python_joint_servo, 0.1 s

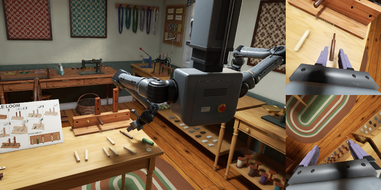R joints 7 123 -5 111 -70 31 -131, 383 -508 382, 14 5 -99, 91 -41 10, 94. L joints 91 22 -136 120 -83 -58 50, 435 254 79, 63 31 -71, 44 -90 0, 34. Torso joints 692. Base. Camera -930 682 836, 89 -33 -33, -33 -94 6
right.servo_j([0.127, 2.142, -0.091, 1.933, -1.227, 0.544, -2.284])
right.gripper.move(0.094)
left.servo_j([1.580, 0.386, -2.380, 2.094, -1.450, -1.006, 0.868])
left.gripper.move(0.034)
torso.move(0.692)
base.move(0.000, 0.000, 0.000)

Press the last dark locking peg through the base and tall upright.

left.servo_j([1.557, 0.403, -2.392, 2.043, -1.360, -1.031, 0.768])
